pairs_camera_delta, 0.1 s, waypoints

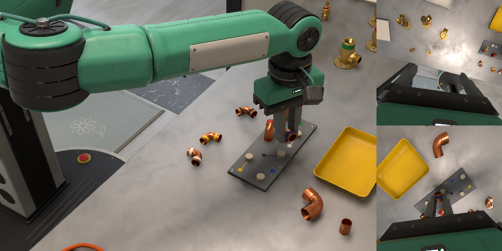R 177 13 892, 9 78 62, -92 31 -26, 16. L 264 -355 1004, 5 73 69, -52 60 -60, 110. Camera 688, -5 -73 -69

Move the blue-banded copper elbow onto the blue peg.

R: position x=-12 y=+11 z=-10 rotation rx=-2.4 ry=-16.1 rz=-16.4 grip=-16 | L: position x=+0 y=+0 z=+0 rotation rx=+0.0 ry=+0.1 rz=-0.1
